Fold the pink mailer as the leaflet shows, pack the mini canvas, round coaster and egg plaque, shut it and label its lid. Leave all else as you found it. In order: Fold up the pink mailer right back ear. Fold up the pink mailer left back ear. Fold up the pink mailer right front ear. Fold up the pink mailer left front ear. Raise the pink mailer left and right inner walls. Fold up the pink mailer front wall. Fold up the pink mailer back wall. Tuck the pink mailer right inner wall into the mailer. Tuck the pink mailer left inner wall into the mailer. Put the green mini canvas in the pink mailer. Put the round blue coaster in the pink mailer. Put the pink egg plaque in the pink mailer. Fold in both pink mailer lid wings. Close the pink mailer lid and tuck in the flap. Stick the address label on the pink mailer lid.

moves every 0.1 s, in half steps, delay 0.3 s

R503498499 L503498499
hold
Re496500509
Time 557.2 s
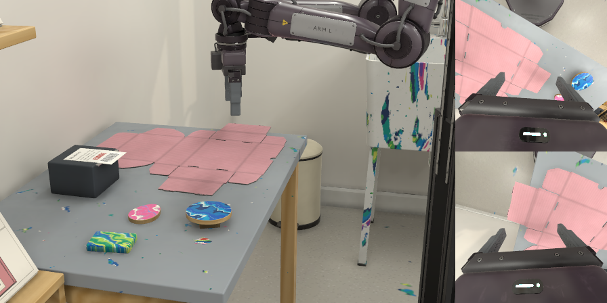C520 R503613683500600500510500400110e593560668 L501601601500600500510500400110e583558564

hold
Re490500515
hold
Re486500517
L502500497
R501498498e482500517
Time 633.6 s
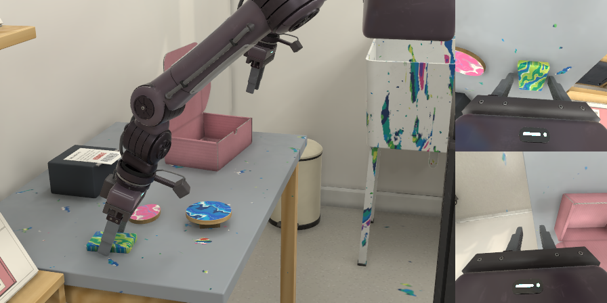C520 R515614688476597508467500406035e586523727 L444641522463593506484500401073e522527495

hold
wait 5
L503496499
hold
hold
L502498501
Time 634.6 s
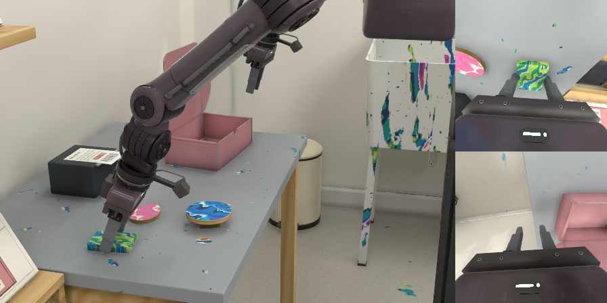C520 R515614688476597508467500406035e586523727 L444641522463593506483500401056e522527495

L501494503
L505472510
L511448524
L522436555
L530432586
R503500502 L535432600
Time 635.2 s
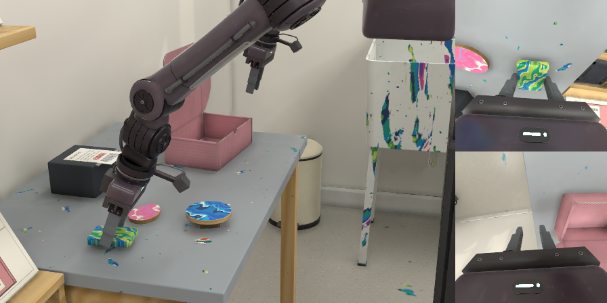C520 R515614688476597508467500406035e586523727 L444637524463593506483500401056e523526494

L536436602e481488514
L536446605e470490524
L537460608500504500500e461496534
L539478612500506500500
L541490616500508500500
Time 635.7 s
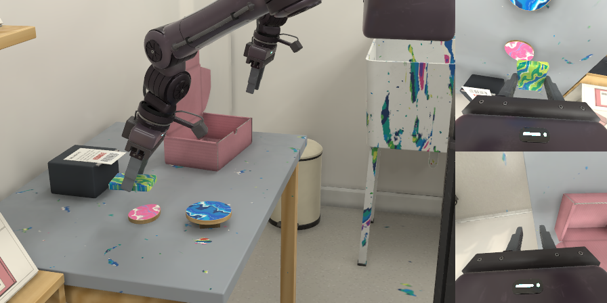C520 R515614688476597508467500406035e586523727 L452620548463593506483500401056e524522492

L541498616500510500500
L541500616500510500500e445512576
L541500616501508498500e447512588
L540498615500508500500e452514591
L541500616500510500500e458516597
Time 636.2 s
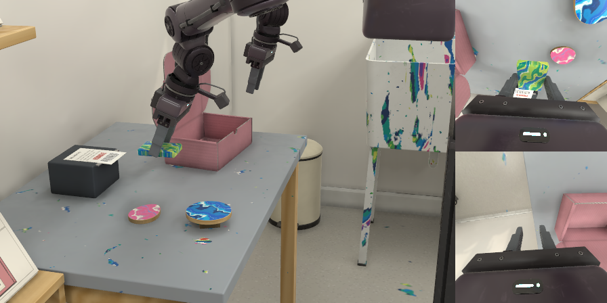C520 R515614688476597508467500406035e586523727 L463616579463593509477500403056e512523505

L541500616500510500500e465516601
L541498616500510500500e473514607
L540498615502508501500e482512608
L541500613502508501500e491512609
L540504610500510500500
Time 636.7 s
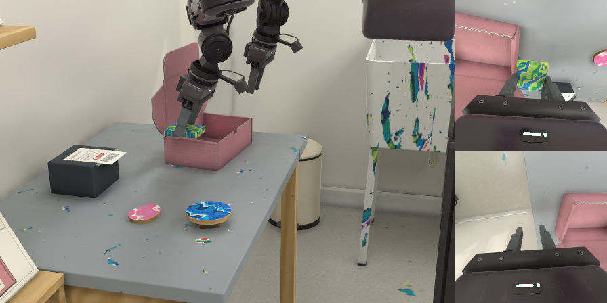C520 R515614688476597508467500406035e586523728 L474616612465593512468500405056e500527530

L533528596500508500500
L524558576500506500500
L511588541
L501602510e520546528
L496580495e515532514
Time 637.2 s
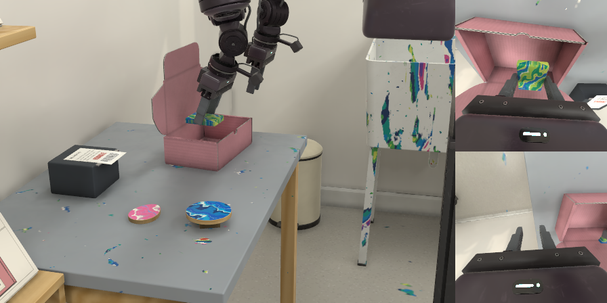C520 R515614689476597508467499406035e586523728 L484621642465593514461499408056e498531559

L497544493e508518505
L501516496
L502504497
hold
hold
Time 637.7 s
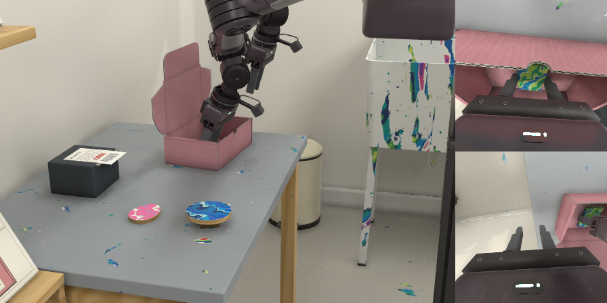C520 R515614688476597508467500406035e586523727 L484640645465593514460500408056e503541567

hold
hold
L499498494
L499498494
hold
hold
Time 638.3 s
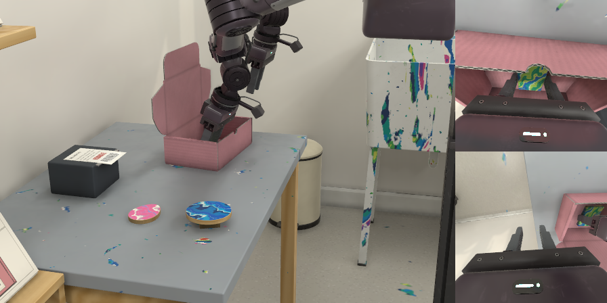C520 R515614688476597508467500406035e586523727 L484641645465593515460500408056e503542567

L502498497500500500516
hold
hold
hold
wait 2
L502484497
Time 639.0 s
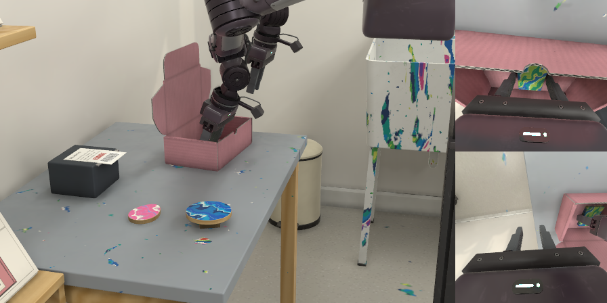C520 R515614688476597508467500406035e586523727 L484641645466593514460500408072e503541567

L506452494
L512418489e483464482
L515392481e479450474
L515400455500500500506e480454454
L513440411e485470416
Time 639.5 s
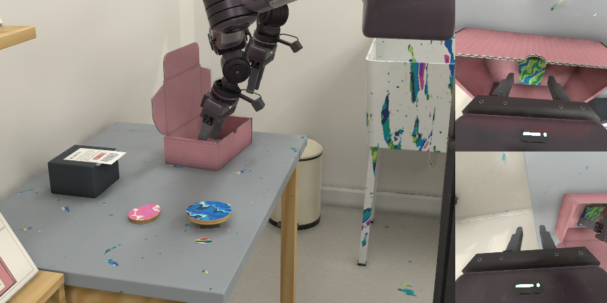C520 R515614688476597508467499406035e586523727 L485634644466593515460500408072e502540566

L512478376500500500511e494480386
L512496365
L512500365500500500510
L513500367
L513500370498500499505e547480370
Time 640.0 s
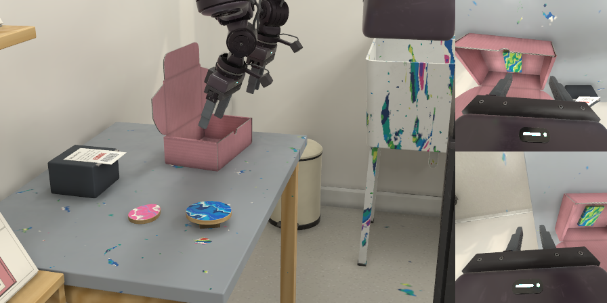C520 R515614688476597508467499406035e586523727 L488617623465592515460500408083e497530546

L513500370e564478372
L512500369500500500506e585476370
L513502367
L512500369500500500505
L512500369
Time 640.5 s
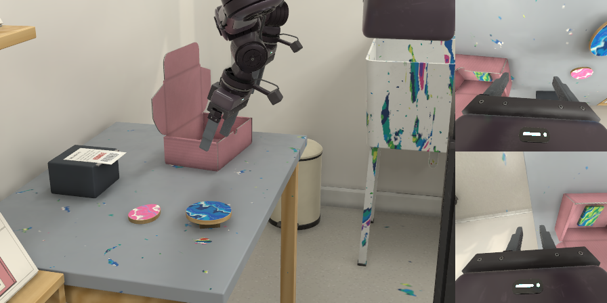C520 R515614688476597508467500406035e586523727 L491617587465593515460500408099e509525509

L512500369500500500506
L513500370
L511500395
L506498447
L502500487
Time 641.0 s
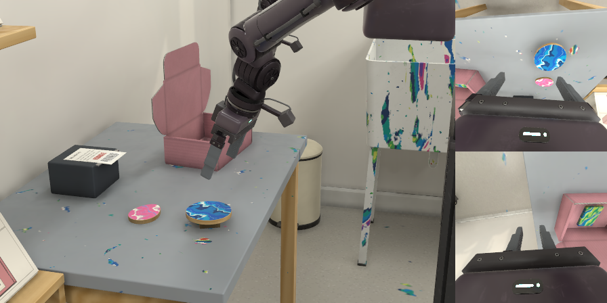C520 R515614688476597508467500406035e586523727 L494617551466593516460501408110e544518480

hold
hold
hold
hold
L506498502
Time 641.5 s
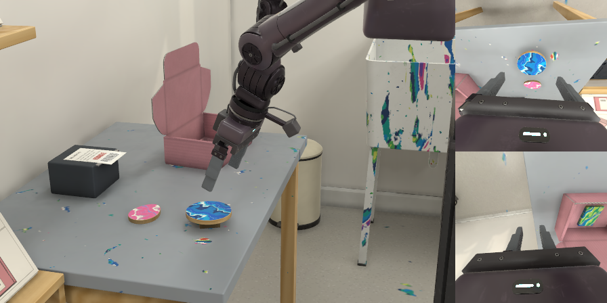C520 R515614688476597508467500406035e586523727 L495617540466593515460500409110e557514476

L505498503
hold
hold
hold
L500504500
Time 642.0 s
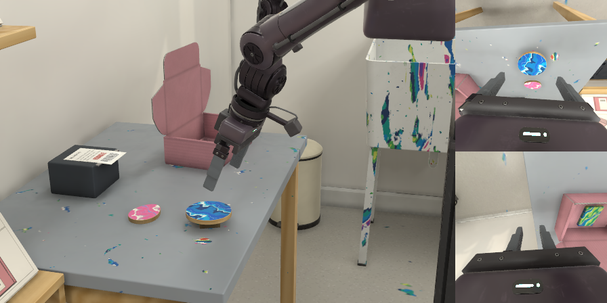C520 R515614688476597508467500406035e586523727 L495617541466593515460500408110e557513476

L491534503
L478566507500502500500
L471580512
L473576511500500500496
L485554509
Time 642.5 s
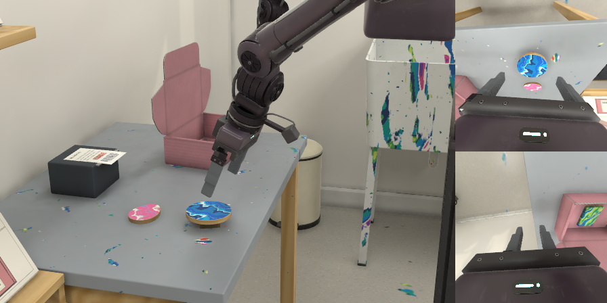C520 R515614688476597508467500406035e586523727 L494622541466593515460500409110e554514477

L494528506499500502500
L501510503
hold
hold
L500498500500500500480
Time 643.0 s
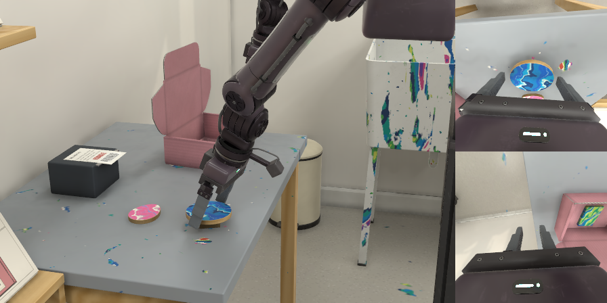C520 R515614688476597508467500406035e586523727 L488638543466593515459500409110e539521483

hold
hold
hold
hold
hold
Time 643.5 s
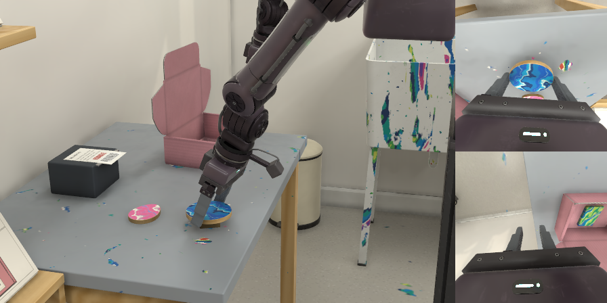C520 R515614688476597508467500406035e586523727 L488638544465593515459500409089e538521483

hold
hold
L500498500
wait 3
L502474508
L502448523
L502436556
L499434585
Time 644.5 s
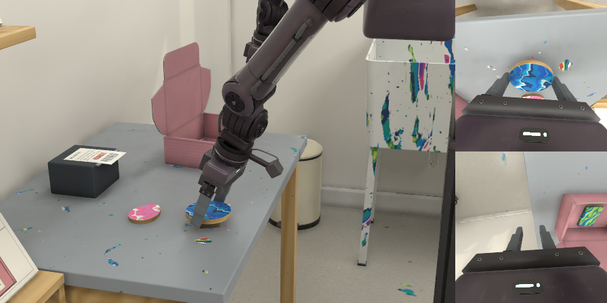C520 R515614688476597508467500406035e586523727 L488637544466593515459500409089e538521483

L498436602e432506539
L499446607e412502555
L499460612
L502476614
L501488615
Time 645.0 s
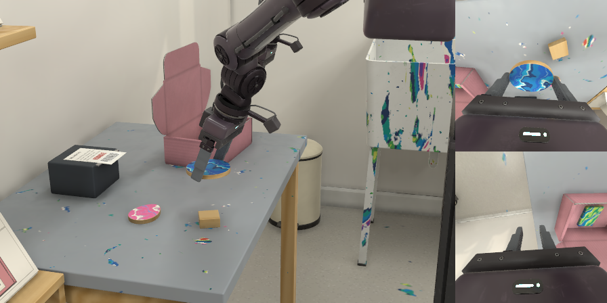C520 R515614688476597508467500406035e586523727 L487620564465593515459500409089e532521486

L502496618
L500500620e428514625
L500500620
L500498620
L503500619
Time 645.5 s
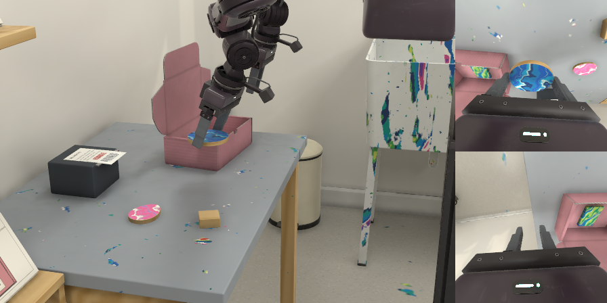C520 R515614688476597508467500406035e586523727 L487616596466593515459500409089e507524512

L502498618e483508621
L501502615501500498500
L499522604
L499550585
L497578548e519542558
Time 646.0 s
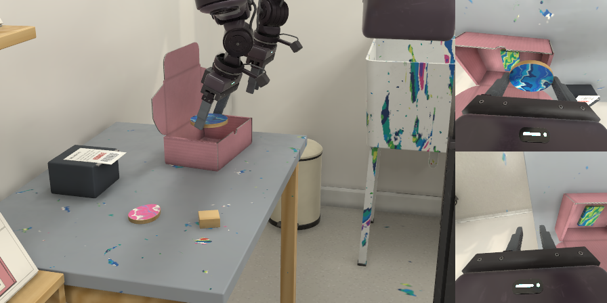C520 R515614688476597508467500406035e586523727 L486616629466593515459500409089e497528546

L496594514e517542528
L498576496e513534513
L500544493
hold
L502504497
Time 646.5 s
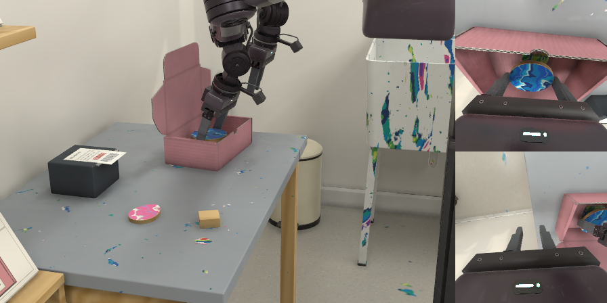C520 R515614689476597508467500406035e586523727 L485635645466593514460500409089e501537566

hold
hold
hold
hold
L501498496
L502498494
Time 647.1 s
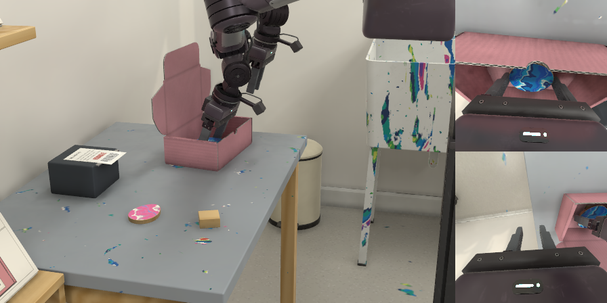C520 R515614688476597508467499406035e586523728 L485638645466593515459500409089e502540567

hold
hold
hold
L501498498500500500516
hold
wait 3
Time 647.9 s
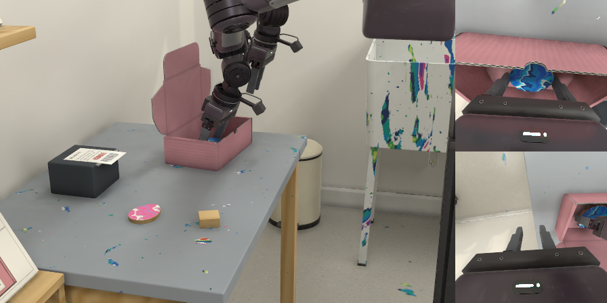C520 R515614688476597508467500406035e586523728 L485638644466593515459500409089e502540566

hold
L503484495
L507454493
L509424489
L510402481e484454477
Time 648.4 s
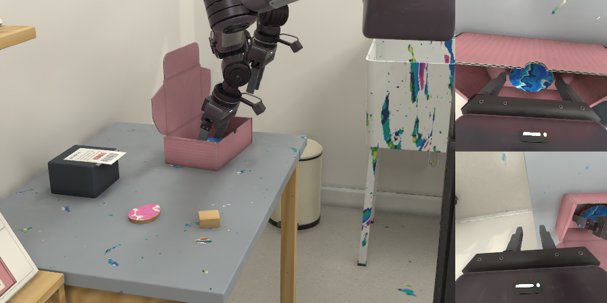C520 R515614688476597508467500406035e586523728 L485638644466593515459500409105e502540566

L500412452500498500500e482452457
L485452416500496500500e486466424
L474486390500496500500
L471500380500496500500
L471504380500496500500
